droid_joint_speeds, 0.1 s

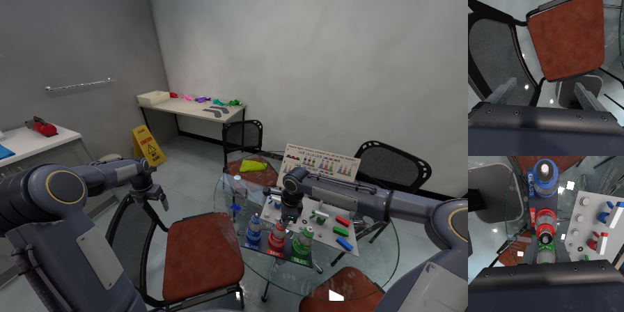R joints 22 38 52 101 -50 73 -37, 447 -139 188, 0 0 -100, 100 -6 0, 29. L joints 18 22 -6 90 -18 61 -16, 445 421 182, 0 0 -100, 0 -100 0, 110. Torso joints 478. Base. Camera 60 12 759, 81 11 -57, 13 -99 0

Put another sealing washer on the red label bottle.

[0.00, 0.00, 0.00, 0.00, 0.00, 0.00, 0.00, 0.65, 0.00, 0.00, 0.00, 0.00, 0.00, 0.00, 0.00, 0.00, 0.000, 0.000, 0.000, 0.00]
